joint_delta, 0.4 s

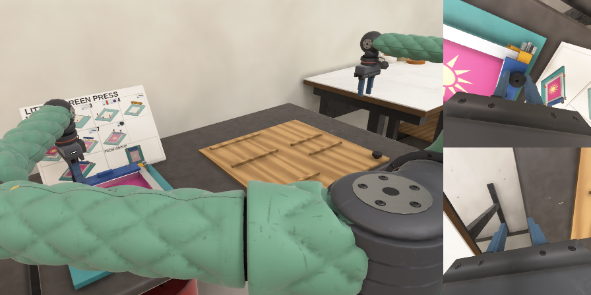R joints 96 66 -93 81 92 -92 11, 821 -630 886, 0 0 -100, -7 100 0, 44. L joints 90 57 -92 76 90 -88 -59, 886 550 819, 0 0 -100, 98 21 0, 31. Torso joints 506. Base. Camera -90 522 1322, 80 -40 -45, -46 -88 -5

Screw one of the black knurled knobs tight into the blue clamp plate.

L500499499500499499001491 B500500500
